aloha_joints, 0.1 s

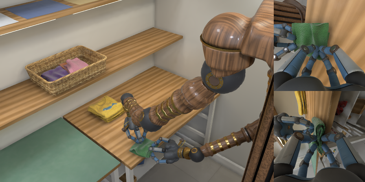R joints -28 -13 -18 75 -98 -32 -27, 516 58 27, 91 20 -36, -40 64 -66, 30, tips 0 -24 177, 23 0 176, 0 25 176, -25 0 176. L joints 5 36 -50 47 37 -89 -91, 629 59 33, -31 -1 -95, 47 87 -16, 7, tips 0 13 179, 13 0 179, 1 -14 179, -11 0 178. Torso joints 580. Base. Camera -221 910 1196, 59 -59 -55, -72 -70 -3
[0.094, 0.634, -0.868, 0.812, 0.650, -1.560, -1.589, 0.04, 0.000, 0.013, 0.179, 0.013, 0.000, 0.179, 0.001, -0.014, 0.179, -0.011, 0.000, 0.178, -0.486, -0.222, -0.311, 1.312, -1.704, -0.565, -0.475, 0.15, 0.000, -0.024, 0.177, 0.023, 0.000, 0.176, 0.000, 0.025, 0.176, -0.025, 0.000, 0.176, 0.580, 0.000, 0.000, 0.000]

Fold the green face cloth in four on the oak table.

[0.094, 0.634, -0.868, 0.810, 0.650, -1.559, -1.590, 0.03, 0.000, 0.013, 0.179, 0.013, 0.000, 0.179, 0.000, -0.013, 0.178, -0.011, 0.000, 0.179, -0.482, -0.228, -0.311, 1.326, -1.693, -0.561, -0.491, 0.01, 0.000, -0.015, 0.172, 0.009, 0.000, 0.170, 0.000, 0.012, 0.170, -0.012, 0.000, 0.170, 0.580, 0.000, 0.000, 0.000]
